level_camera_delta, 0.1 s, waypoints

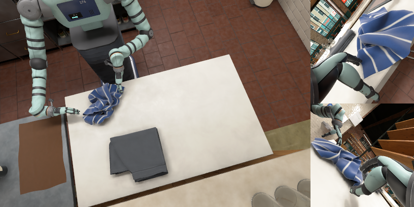R -531 1043 256, 66 75 -4, 75 -66 -4, 48, tips 13 9 105, 18 69 105, 3 70 105. L -266 1070 447, 0 100 -5, -6 5 100, 81, tips 12 11 103, 18 -90 104, 3 -90 105. Base. Camera 1943, -4 96 28, 100 4 0

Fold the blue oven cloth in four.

R510505500500502498494t500506500i500496500m500497500 L500500500t500500500i500500500m500500500 B499500500
